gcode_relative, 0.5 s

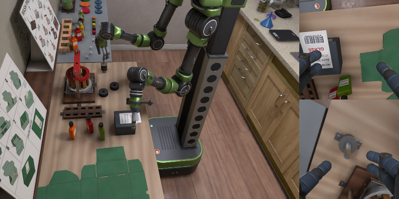R 545 -188 126, 0 0 -100, -49 87 0, 57, tips 0 -38 145, 12 36 146, -12 36 146. L 406 434 177, 0 0 -100, 18 98 0, 90, tips 0 54 146, 12 -53 147, -12 -52 146. Base. Camera 555 1306 1170, -17 -70 -69, -98 16 9

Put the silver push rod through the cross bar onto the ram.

T1 G91 G1 X-2.2 Y-2.6 Z-4.9 A0.0 B0.0 C0.0 S57.4
T2 G91 G1 X0.0 Y-0.3 Z0.1 A0.0 B0.0 C0.0 S90.3
